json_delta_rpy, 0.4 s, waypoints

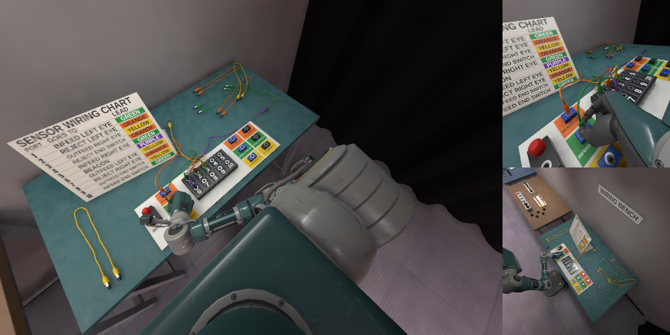R 440 62 62, 60 35 -72, 50 -87 0, 0, tips 13 36 124, 17 58 125, 6 45 62, -10 43 56, -22 42 51. Base. Head -44 64. Camera 95 -45 720, 32 -31 -90, -70 -72 0

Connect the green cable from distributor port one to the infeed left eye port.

{"arm": {"position": {"x": -1.8, "y": 0.7, "z": -10.8}, "rotation": {"roll": -0.2, "pitch": 0.3, "yaw": 0.0}, "grip": 0.01, "thumb": {"thumb_x": 4.0, "thumb_y": 31.3, "thumb_z": -14.8}, "index": {"index_x": 4.7, "index_y": -30.5, "index_z": -16.8}, "middle": {"middle_x": -0.1, "middle_y": 0.1, "middle_z": 0.1}, "ring": {"ring_x": -0.1, "ring_y": 0.3, "ring_z": -0.2}, "little": {"little_x": 0.7, "little_y": -0.6, "little_z": 0.6}}, "base": {"forward": 0.0, "left": -0.1, "turn_left": 0.0}, "head": {"pan": 0.1, "tilt": 0.0}}
